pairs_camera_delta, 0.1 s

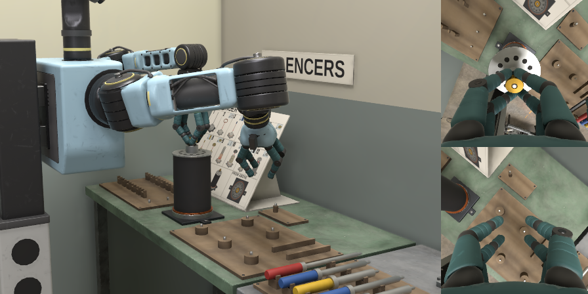R 103 52 1544, 14 82 56, 94 7 -33, 34, tips 19 -25 131, 19 25 131, -19 25 131, -19 -25 131. L -78 -22 1706, 0 98 18, 89 8 -44, 1, tips 20 6 130, 19 -11 132, -19 -2 128, -19 11 132. Base. Camera 502, 0 -98 -18

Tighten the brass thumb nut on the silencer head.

R: position x=+0 y=+0 z=+0 grip=+1 thumb thumb_x=+0 thumb_y=+0 thumb_z=+0 index index_x=+0 index_y=+1 index_z=+0 middle middle_x=+0 middle_y=+1 middle_z=+0 ring ring_x=+0 ring_y=+0 ring_z=+0 | L: position x=+0 y=+0 z=+0 rotation rx=+0.1 ry=+0.3 rz=+0.1 grip=-1 thumb thumb_x=-2 thumb_y=+3 thumb_z=+1 index index_x=+0 index_y=+3 index_z=-2 middle middle_x=+0 middle_y=-6 middle_z=+2 ring ring_x=+0 ring_y=-2 ring_z=-2 | base forward=+0 left=+0 turn_left=+0.0
